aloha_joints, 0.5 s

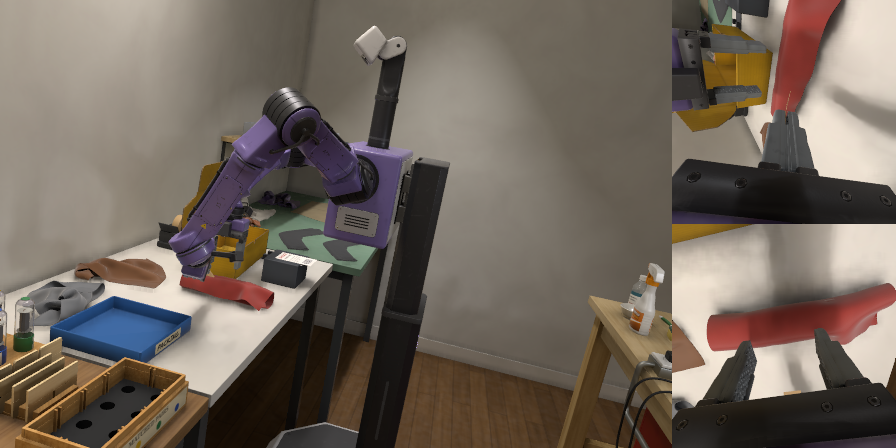R joints 94 -18 74 72 -56 -85 19, 376 202 97, 0 5 -100, -100 -6 0, 65. L joints 157 54 -32 113 44 -63 -46, 370 334 116, 22 -82 -52, -3 53 -85, 2. Torso joints 764. Base. Camera -161 1491 554, 19 -96 -22, -96 -23 17
[2.733, 0.936, -0.565, 1.978, 0.768, -1.102, -0.805, 0.02, 1.638, -0.308, 1.287, 1.262, -0.977, -1.487, 0.335, 0.69, 0.764, 0.000, 0.000, 0.000]

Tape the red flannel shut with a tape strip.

[2.733, 0.937, -0.566, 1.977, 0.769, -1.104, -0.805, 0.03, 1.521, -0.270, 1.287, 1.268, -1.160, -1.275, 0.252, 0.69, 0.764, 0.000, 0.000, 0.000]
